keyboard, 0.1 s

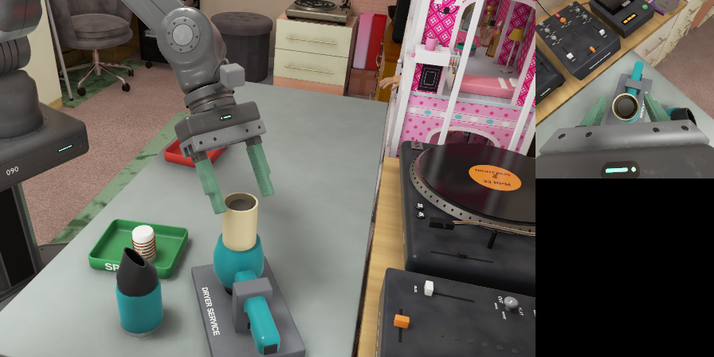R -14 366 545, 36 79 -49, -80 0 -60, 67. Camera 1356, 3 52 85, 100 -5 0

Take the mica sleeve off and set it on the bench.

> f10
